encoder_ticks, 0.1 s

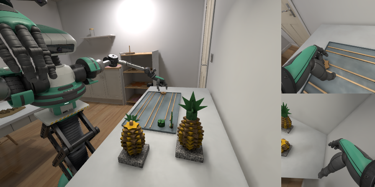R joints 120 47 -69 83 -101 99 -147, 548 -248 429, 0 0 -100, 100 0 0, 96, tips 15 -12 123, 21 106 124, 4 106 125, -13 107 122, -28 104 102. L joints 69 108 -84 85 96 -27 44, 396 697 73, 34 -23 -91, -55 -84 1, 44, tips 15 -6 124, 15 -87 126, 6 -43 74, -10 -40 66, -22 -39 59. Torso joints 251. Base. Camera 887 -351 468, -54 76 -35, 83 56 -7
3410,2588,1260,2996,901,3172,379,96,15,-12,123,21,106,124,4,106,125,-13,107,122,-28,104,102,2834,3278,1088,3017,3135,1736,2553,44,15,-6,124,15,-87,126,6,-43,74,-10,-40,66,-22,-39,59,251,0,0,2048

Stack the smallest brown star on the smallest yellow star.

3409,2588,1260,2996,901,3172,379,96,15,-12,123,21,106,124,4,106,125,-13,107,122,-28,104,102,2845,3248,1048,2933,3209,1763,2476,44,15,-7,124,15,-87,126,6,-43,74,-10,-40,66,-22,-39,59,251,0,0,2048
